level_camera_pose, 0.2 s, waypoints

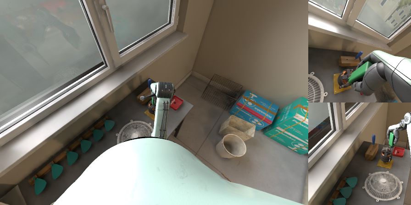R 8 652 469, 0 100 0, -13 0 99, 36, tips 19 28 148, 31 82 150, 9 83 150, -14 52 67. Base. Head -8 56. Camera 935, 0 83 56, 100 0 0
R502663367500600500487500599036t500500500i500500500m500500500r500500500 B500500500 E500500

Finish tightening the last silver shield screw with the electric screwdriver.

R503662368500600500487500599021t505538487i497481494m498481493r500501500 E499500
